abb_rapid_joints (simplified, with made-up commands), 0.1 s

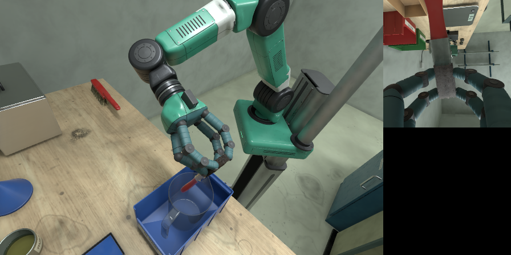R joints -30 33 84 67 89 151, 368 442 1223, -60 71 -36, -77 -64 0, 21, tips 18 -23 146, 18 15 145, -18 19 146, -18 -19 146. Torso joints 827. Camera 458 662 1516, -11 -72 -69, -99 0 15
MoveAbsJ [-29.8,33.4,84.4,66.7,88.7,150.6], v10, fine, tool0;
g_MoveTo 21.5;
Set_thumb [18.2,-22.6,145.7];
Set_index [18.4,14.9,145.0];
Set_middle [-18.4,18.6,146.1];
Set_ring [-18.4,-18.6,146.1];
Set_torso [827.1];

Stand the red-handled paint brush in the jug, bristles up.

MoveAbsJ [-29.8,34.0,85.5,66.7,87.9,148.9], v50, fine, tool0;
g_MoveTo 6.6;
Set_thumb [18.1,-8.0,140.3];
Set_index [18.4,-5.7,136.0];
Set_middle [-18.4,-5.6,135.7];
Set_ring [-18.4,5.7,135.6];
